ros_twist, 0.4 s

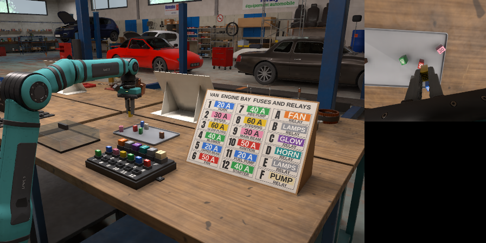R 756 182 111, 0 0 -100, -33 95 0, 13. Base. Camera -164 -961 483, 72 63 -28, 65 -76 -1

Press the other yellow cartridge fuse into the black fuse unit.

twist: {linear: {x: -0.217, y: -0.168, z: 0.007}, angular: {x: -0.01, y: 0.00, z: 0.81}}
gripper: {position: 0.000}
cmd_vel: {linear: {x: 0.000, y: 0.000}, angular: {z: 0.000}}
